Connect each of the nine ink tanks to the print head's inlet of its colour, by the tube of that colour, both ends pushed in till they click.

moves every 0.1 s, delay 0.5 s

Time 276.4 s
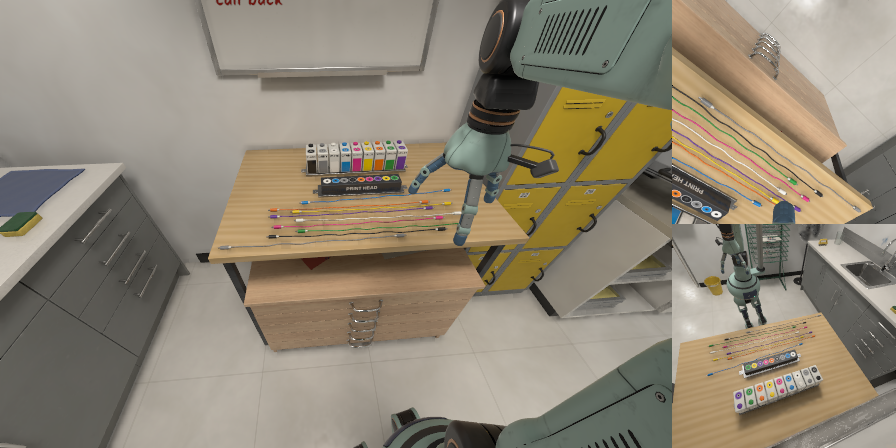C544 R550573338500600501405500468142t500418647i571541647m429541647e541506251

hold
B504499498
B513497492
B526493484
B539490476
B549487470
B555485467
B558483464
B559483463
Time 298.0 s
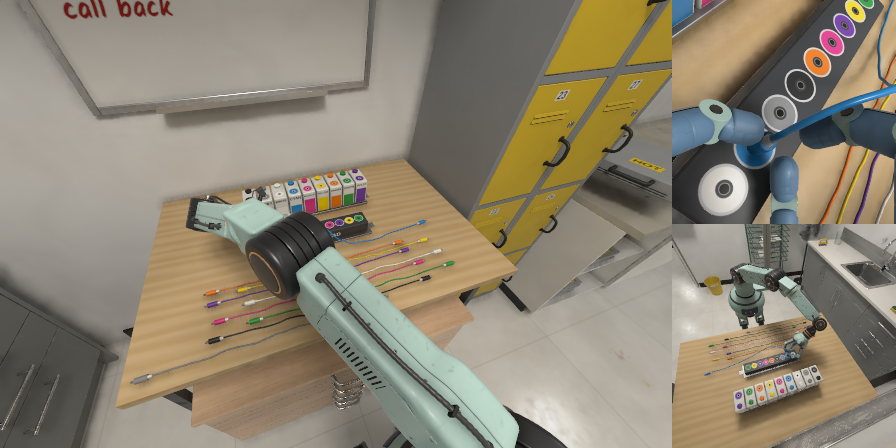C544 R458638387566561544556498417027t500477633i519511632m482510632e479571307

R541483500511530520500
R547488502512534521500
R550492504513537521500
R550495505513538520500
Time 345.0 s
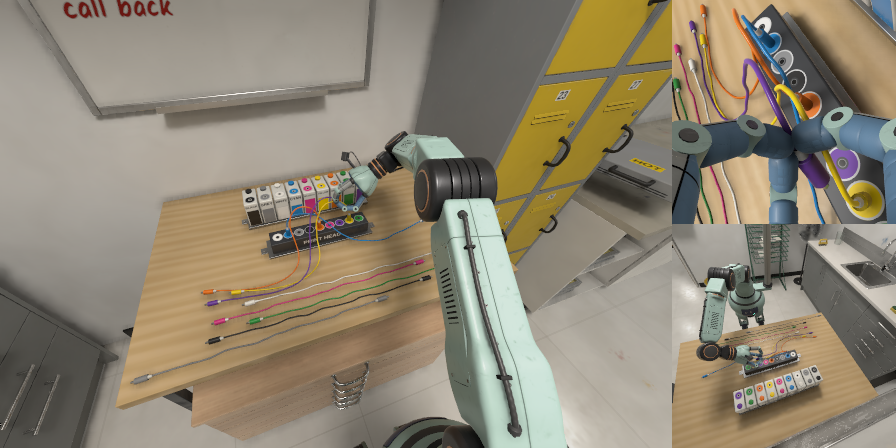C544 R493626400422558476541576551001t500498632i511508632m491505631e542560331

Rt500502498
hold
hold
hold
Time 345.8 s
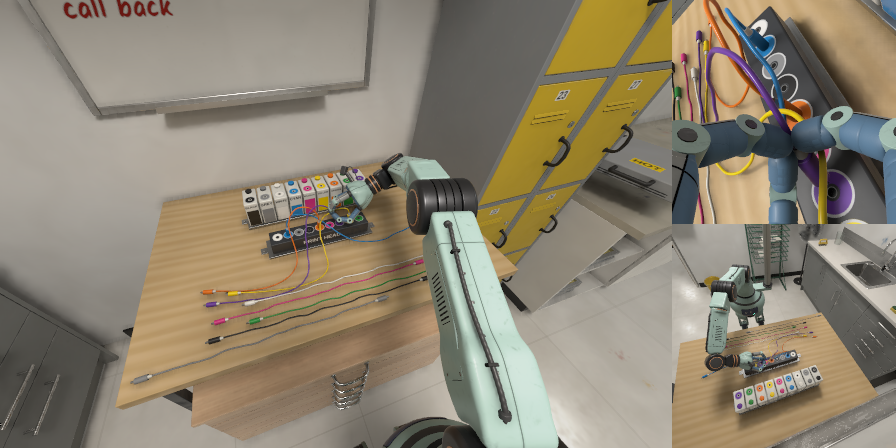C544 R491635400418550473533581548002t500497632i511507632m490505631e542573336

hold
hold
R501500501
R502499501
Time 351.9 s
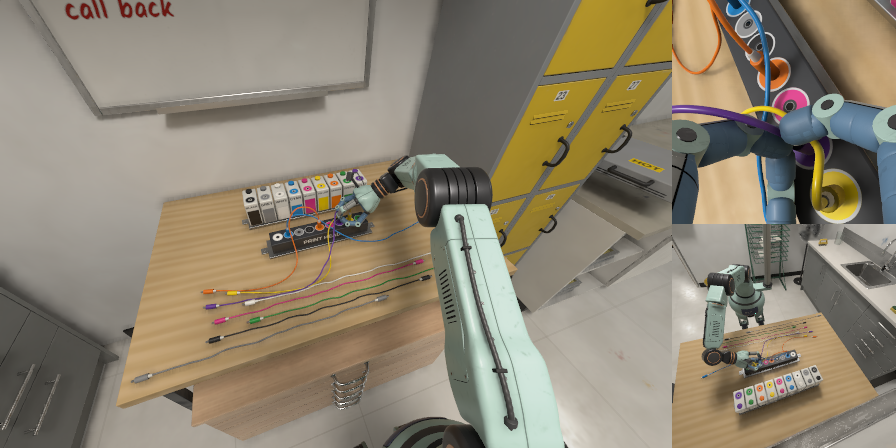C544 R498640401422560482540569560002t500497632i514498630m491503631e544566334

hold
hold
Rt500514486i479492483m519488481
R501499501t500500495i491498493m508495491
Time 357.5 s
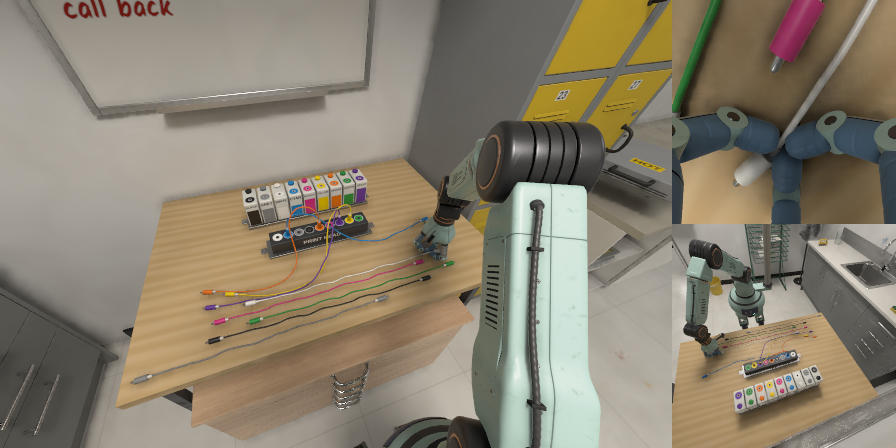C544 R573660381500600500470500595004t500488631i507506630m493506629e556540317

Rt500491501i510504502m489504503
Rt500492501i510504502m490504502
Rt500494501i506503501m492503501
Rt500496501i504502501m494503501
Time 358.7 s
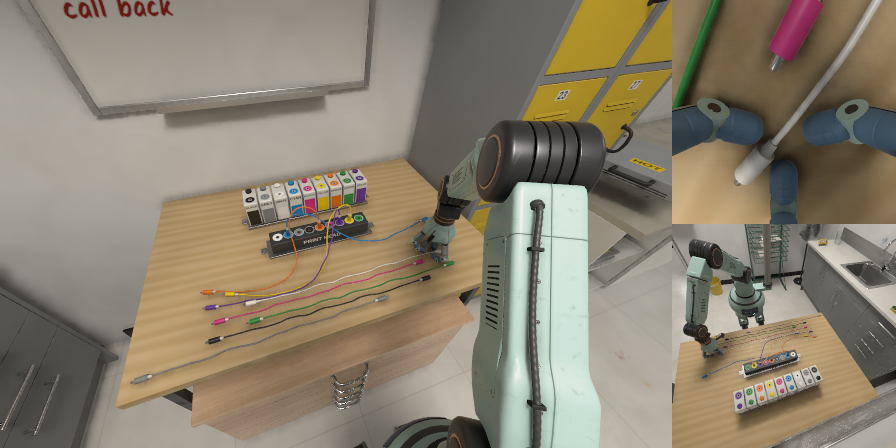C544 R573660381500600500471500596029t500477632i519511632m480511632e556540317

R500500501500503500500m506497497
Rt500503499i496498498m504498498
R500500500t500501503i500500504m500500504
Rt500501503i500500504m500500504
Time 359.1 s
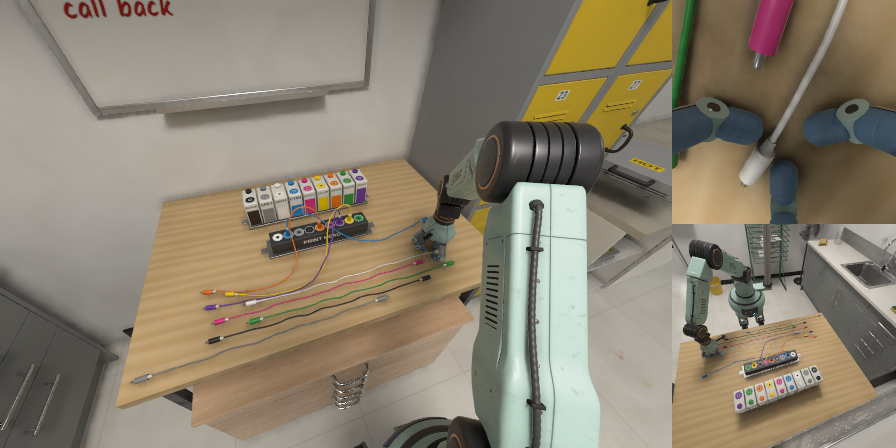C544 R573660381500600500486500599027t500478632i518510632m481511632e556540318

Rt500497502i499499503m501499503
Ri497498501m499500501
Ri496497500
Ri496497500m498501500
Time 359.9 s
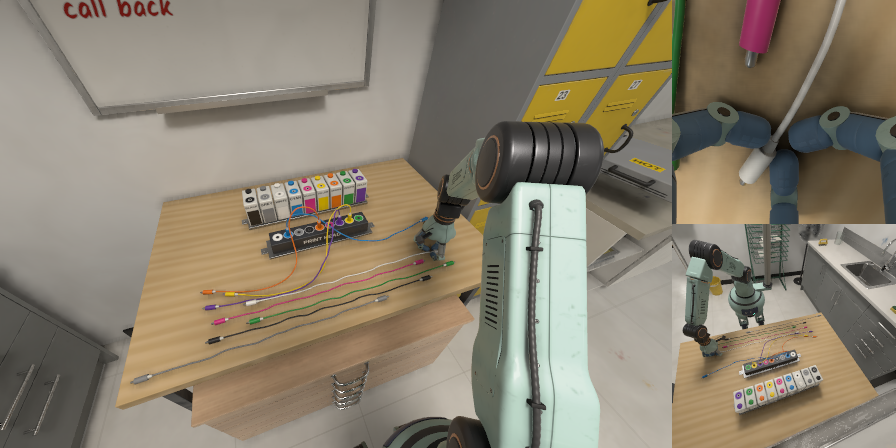C544 R573660382500600500490500600013t500482633i510506633m487507632e556540318

Rt500507497i495497495m508495495
Ri495497496
Ri495497496m505496497
Rt500504498
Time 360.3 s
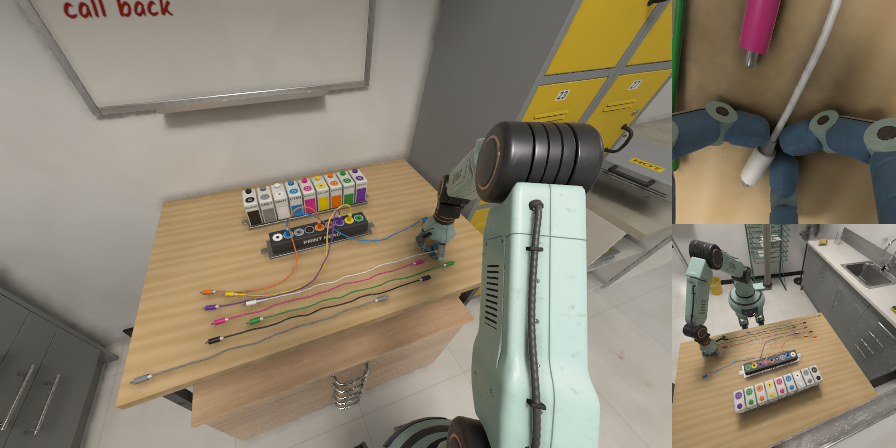C544 R573660382500600500490500600011t500482632i505503632m486508632e556540318

Rt500503499i497498498m502498500
Rt500502500i499499500m500499501
R500499500
R496494500i498498499
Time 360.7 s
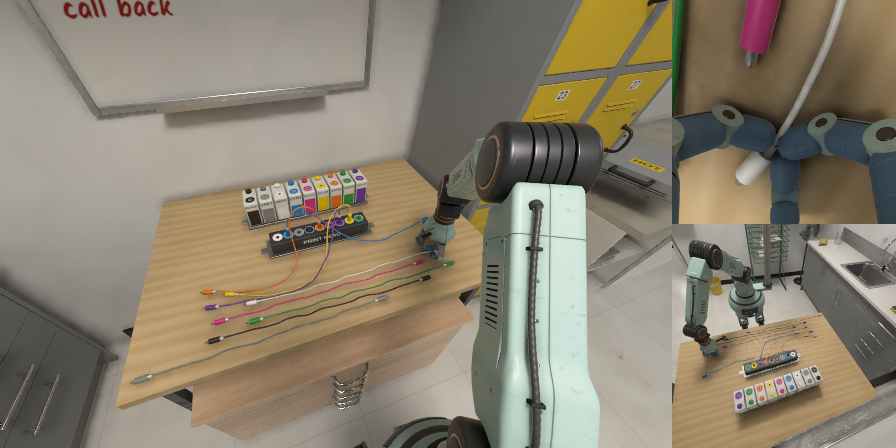C544 R573660382500600500490500600004t500485631i504503631m491506630e556541318

R490486500500501501500
R481475500501501503500m501498499
R471465500502500506500
R461463500502500508500
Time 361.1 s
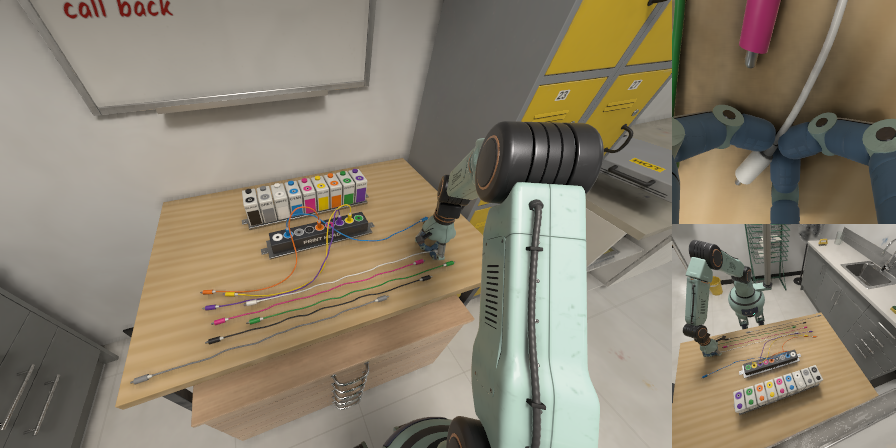C544 R573660382500600500490500600004t500485632i504503631m491506631e556540318

R451464501501499510500t500503499i497498498m502498499
R445471502500497512500t500504498i496497497
R441479502500496514500m503497498
R438484502499495514500t500505497i495496496m504497497
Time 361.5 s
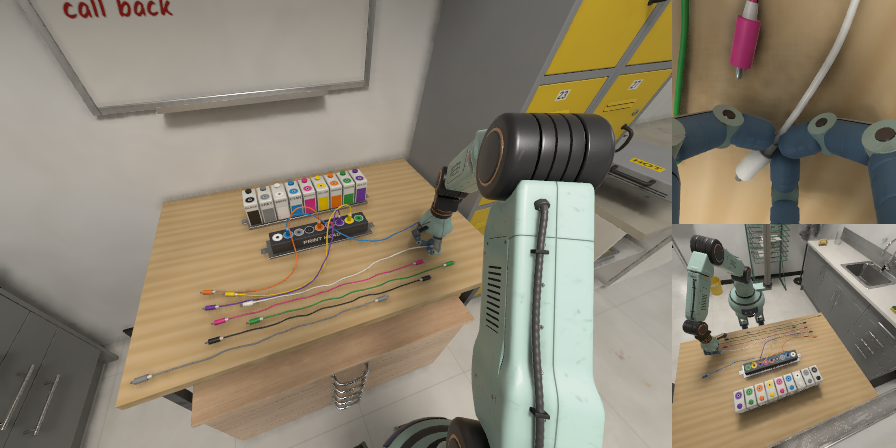C544 R567652382497600501491498600004t500485632i504503632m491506631e554537315

R437486502498494514500i494496496m505497497
R436488502498494515500t500506497i493496495m505496496
R436489502498494515500
R437489502498494515500
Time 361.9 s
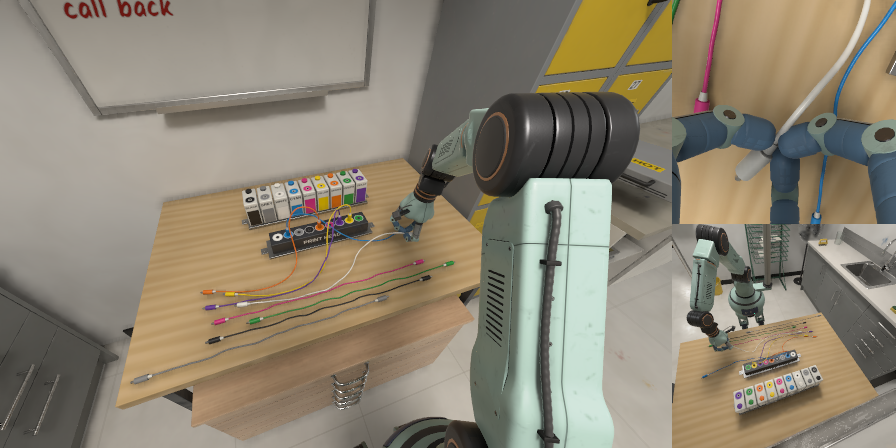C544 R544637382482598503489495599004t500486632i504503632m491506631e548529308

R436489502498493516500
R436489503498493516500i493495495m505496497
R436489503498493516500
R436490504499493516500t500506497
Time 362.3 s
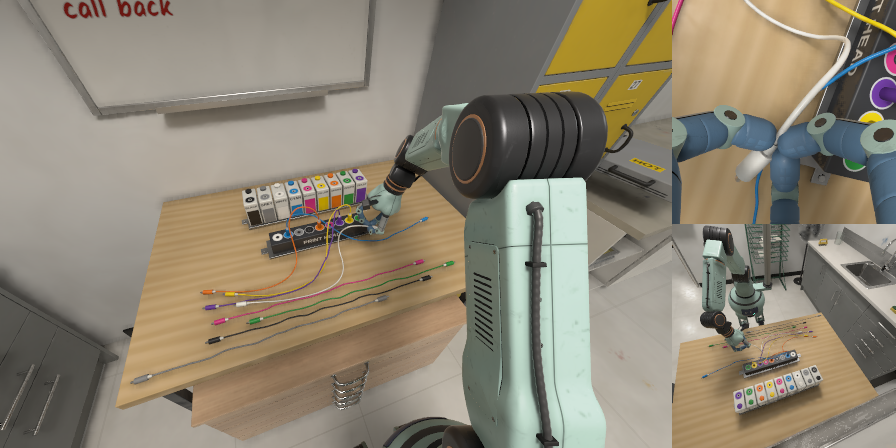C544 R516631382462592498481495598003t500486632i504503632m492505631e541530308

R437491505499492517500
R436494505499492517500m506496496
R438499506499493517500
R446511504498494516500
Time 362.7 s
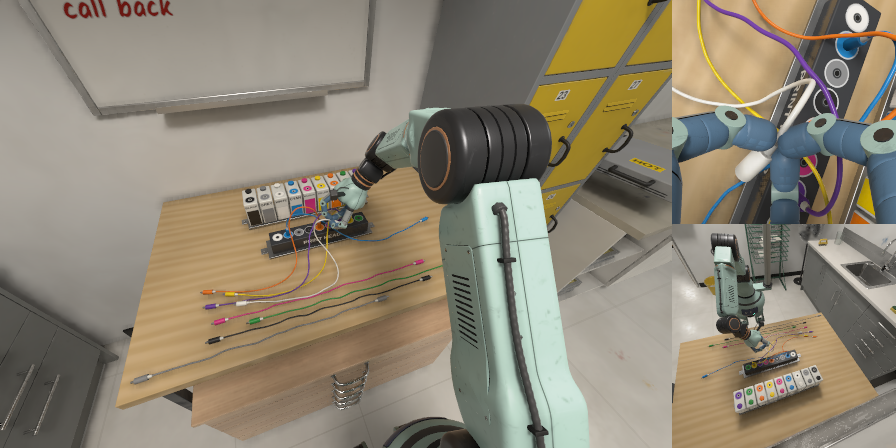C544 R487626383443582490473493596003t500486632i503503632m492505631e534534312

R457522502497495514500
R473530500496497510500
R487531498496499506500
R495524497i494496495m505497497
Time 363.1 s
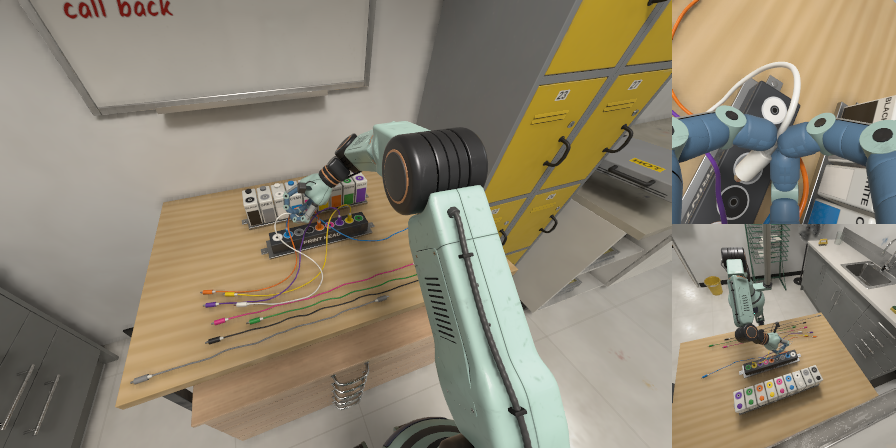C544 R459621384427566481464487592002t500487633i503503632m492505631e526543318

R499514498t500505497i495496496m503497497
hold
hold
hold
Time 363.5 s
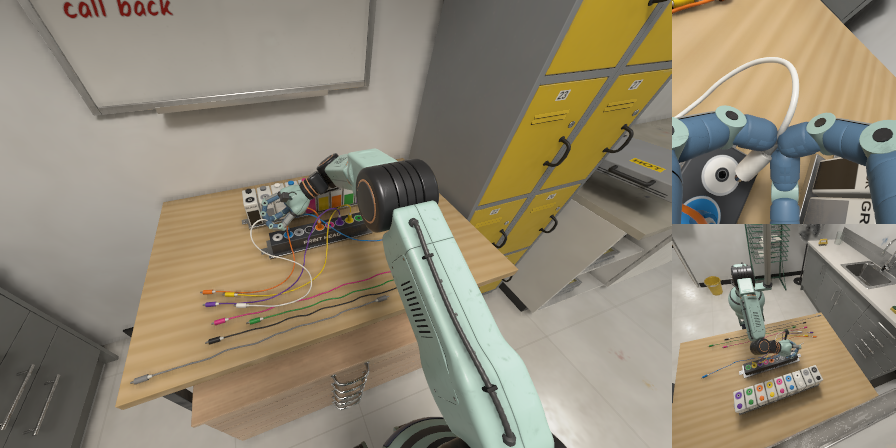C544 R443631384419552472460486591002t500487633i504503632m492505631e518559326

R500505501m504497498
R501508501
R501509501t500504498i495497497m503497498
R500507501
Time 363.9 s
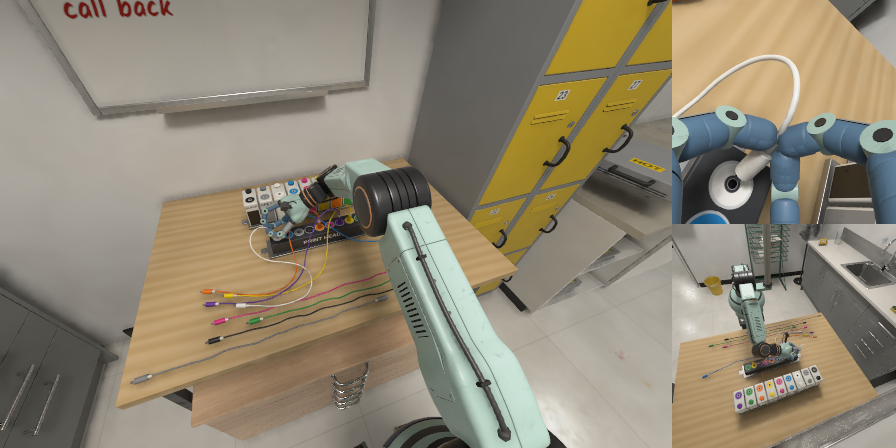C544 R442636384418550472460486591002t500487633i504503632m492505631e517564328

R502506501499500498500
R505505502498500496500t500505497i494496495m503497497
R507504503498500495500m504496497
R508504503497500495500i492495494
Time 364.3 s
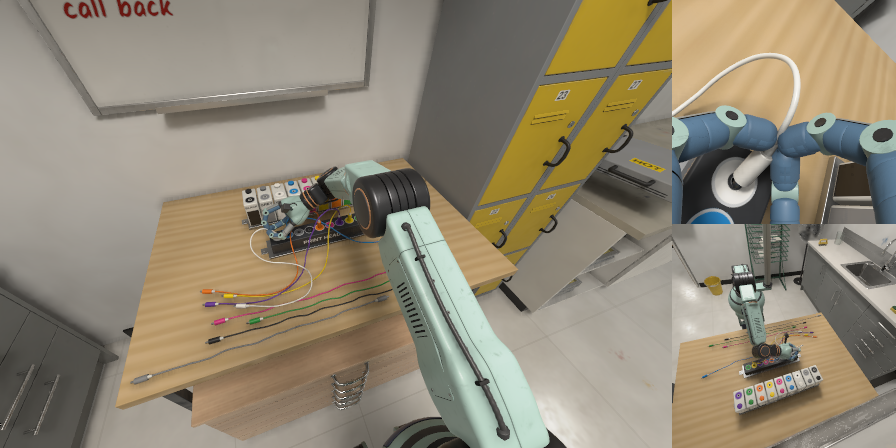C544 R442638384418550472460486591002t500487633i504503633m492505632e517565329

R508504504497500495500
R507505504497500494500
R507505504498500494500
R507507504498500495500
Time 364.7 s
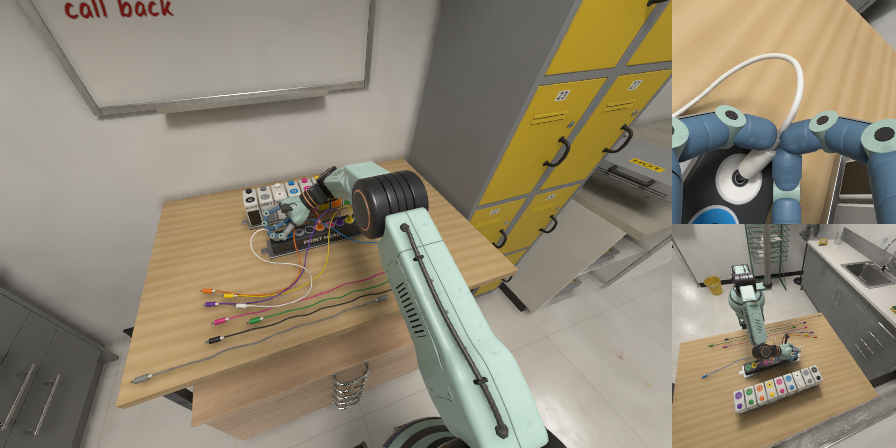C544 R443639385420553471460489591004t500486633i506503634m493506631e517566329

hold
R503507502499500498500
hold
hold
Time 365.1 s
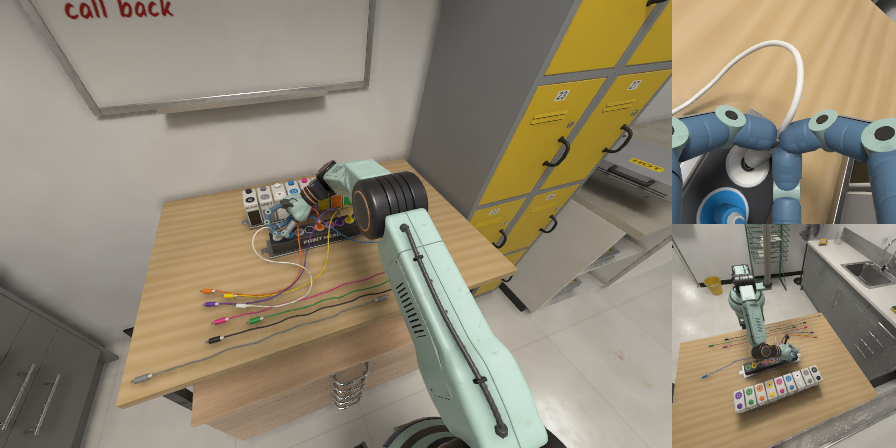C544 R445638386424558469459495591003t500486633i506503633m494506631e517567330

R499509500t500507496i491495493m505495496
R498511500t500513491i484491485m512491489
R499514501t500519486i477487476m519487481
R500516501t500520485i476487474m520486479
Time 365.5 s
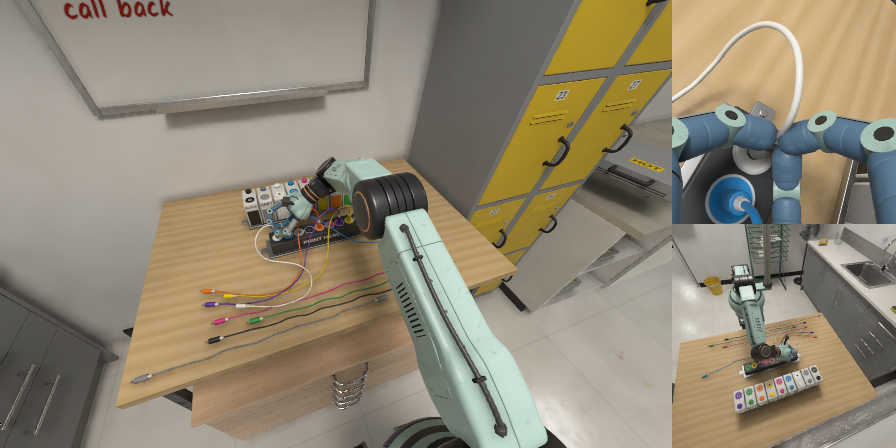C544 R446638386426560468459498591002t500486633i505502633m494506631e517568330

R500516502
R500518502i476488477
hold
R499517502
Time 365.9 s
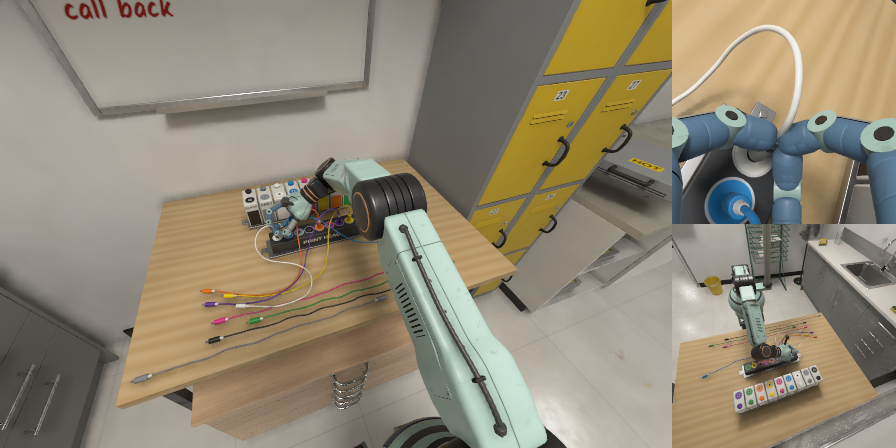C544 R446639386426560468459498591002t500487632i505502632m494506631e517568331

R498509502
R498502502
R498501501i476488477
R498501501
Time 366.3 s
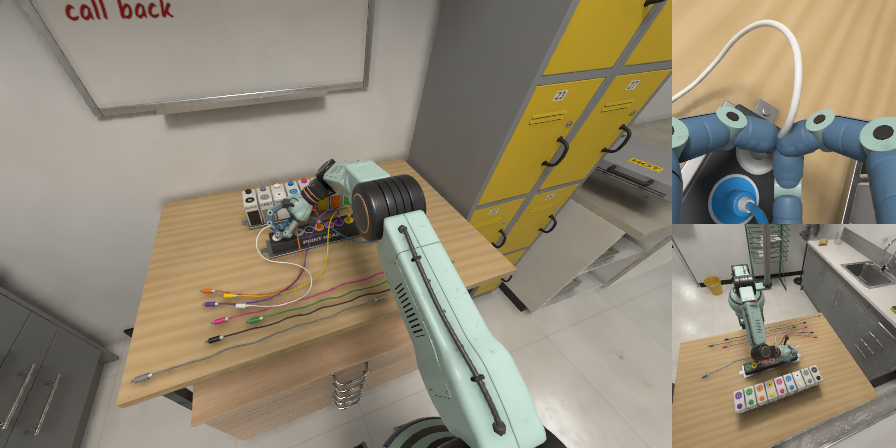C544 R446640387426560468459498591000t500487632i505501630m496505630e516569331

hold
hold
Rt500517487i479490480m516489482
R500500501t500507494i492498492m504495493
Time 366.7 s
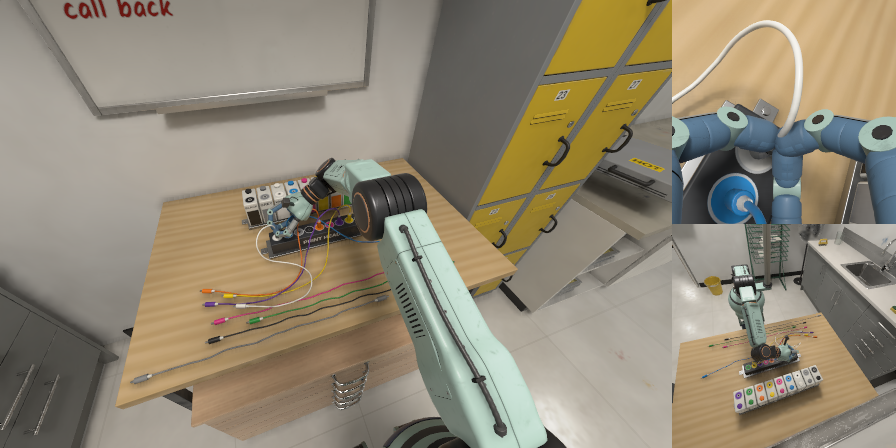C544 R446639386427560468459499591000t500488632i504500631m496504630e517568330

Rt500494499i509508500m490504500
R500499501t500490500i516511502m484507502
R500497500t500489501i518512503
R502496500
R506493501500500499500t500498500i504503501
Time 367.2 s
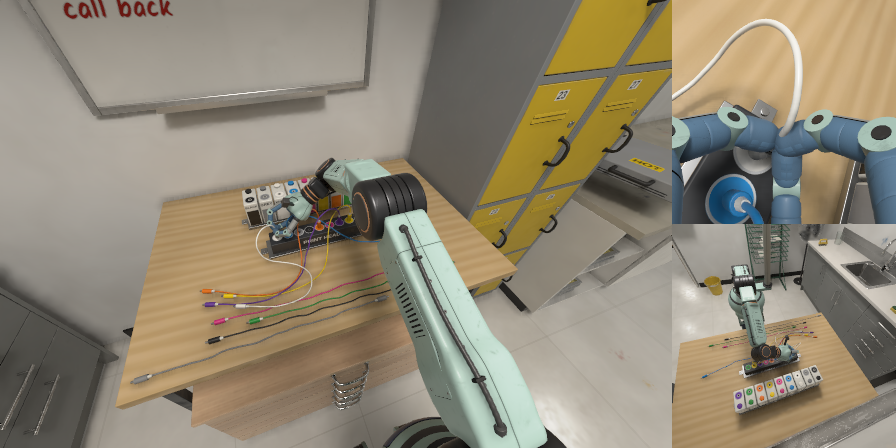C544 R446639386427560468459499591000t500488632i504500631m496504630e517568330

R511489502500501498500i500500501
R522483501499505494500t500501500i499499500
R534478500498508490500
R547477496497511487500
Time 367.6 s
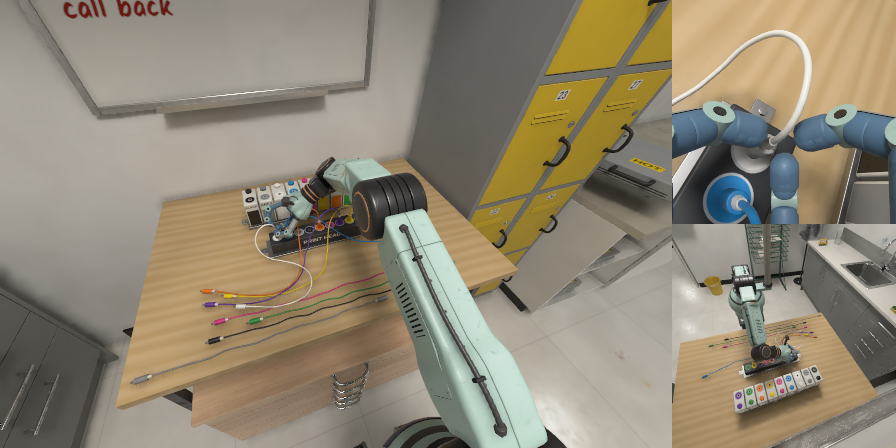C544 R446639386427560468459499591023t500479632i516509632m484510632e517568330

R556481493497515483500
R561485490497516482500
R564487488497517481500
R565491487497518481500
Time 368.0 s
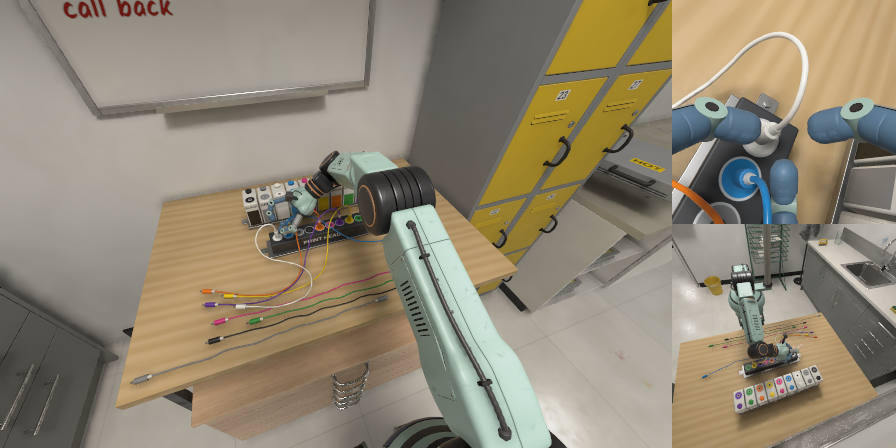C544 R452634387428563470463501593031t500477632i520512633m480511632e520562328

R564495487498518482500
R565500487499518483500m499498499
R571502488499518482500m494495497
R580504488499519483500m485495496
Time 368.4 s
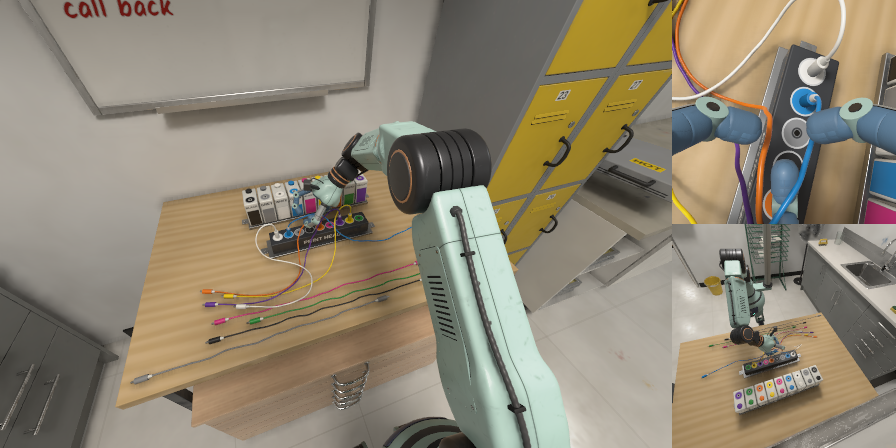C544 R475626385439577482484511598031t500477633i520512633m480512633e529542318

R588506487499520484500m475496497
R502494499501497504500t500504500i488500499m470495497 B500500500
Ri482501500m462498497
Ri481503500m460498497
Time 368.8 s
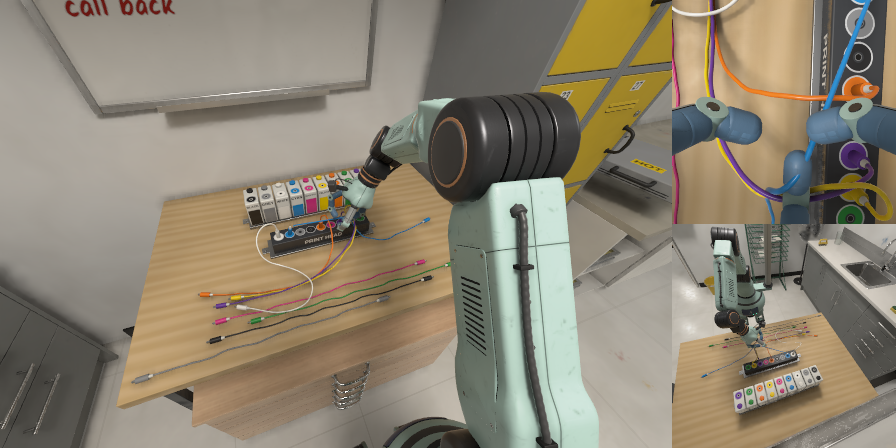C544 R502625379457590493514515598027t500477633i520512633m494516635e538529306

Ri488502500m466496495
Rt500501500i496501500m487499500
R497501501i504500501m507501504
Ri506499501m513500505
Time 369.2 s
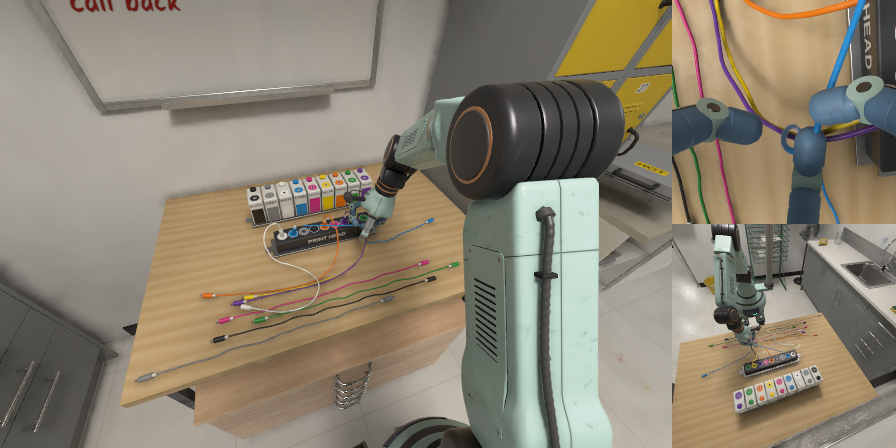C544 R511630376470595494525514596027t500478633i528507632m508511631e540527304

Rm512501503
hold
hold
hold
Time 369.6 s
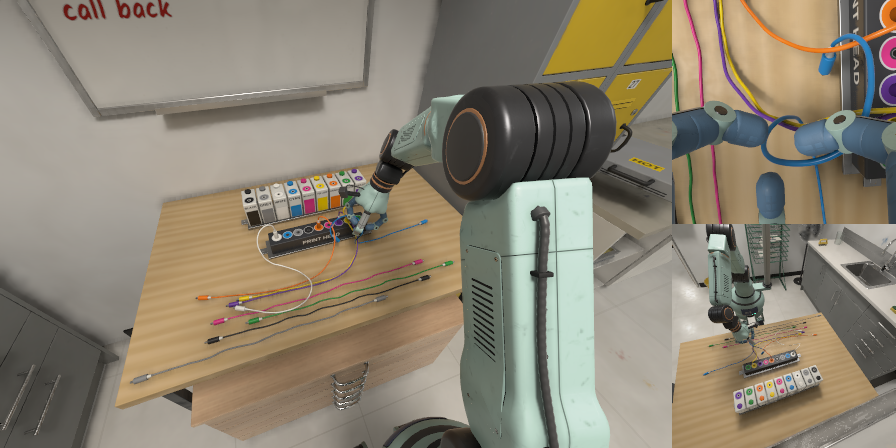C544 R510627377465594495524514596027t500481633i510510632m469507628e537527304

hold
hold
hold
hold
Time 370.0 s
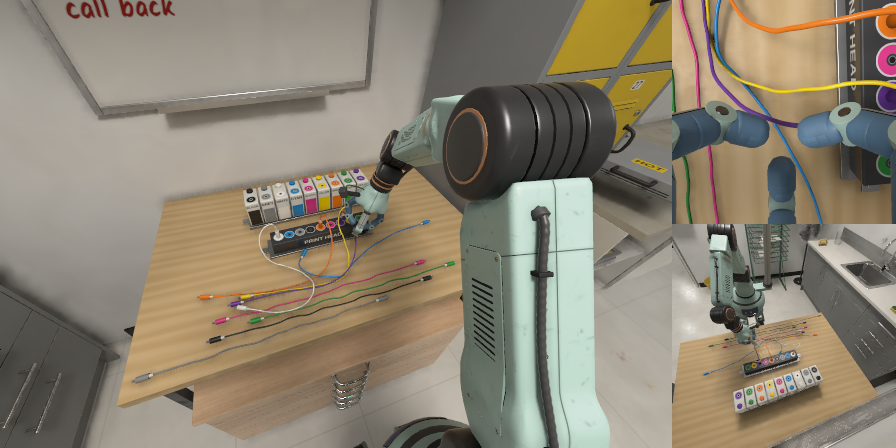C544 R510627377465594495524514596022t500482633i515509633m482509633e537527304

hold
hold
hold
hold
